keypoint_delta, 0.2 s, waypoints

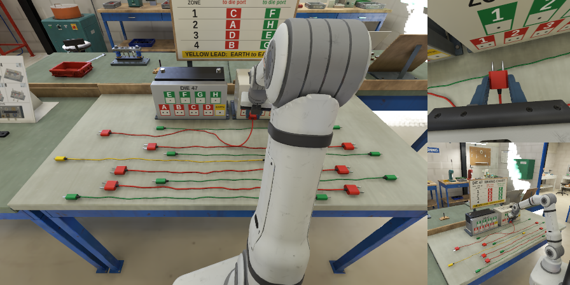R 160 458 663, 5 91 42, 99 0 -13, 33. Base. Camera 550, 0 68 74, 100 0 0

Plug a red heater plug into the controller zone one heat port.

R495509507521500494457500506 B500500500
